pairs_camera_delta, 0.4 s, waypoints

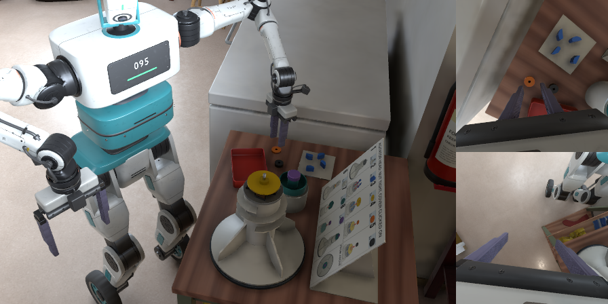R -354 195 1138, -2 75 66, 71 -45 54, 128. L 178 -48 1711, -2 75 66, 44 60 -67, 45. Base. Camera 1881, 2 -75 -66

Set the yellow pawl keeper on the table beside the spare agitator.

R: position x=+0 y=+0 z=+0 | L: position x=-18 y=-16 z=-146 rotation rx=+0.1 ry=-0.1 rz=+0.1 | base forward=+0 left=+0 turn_left=+0.0
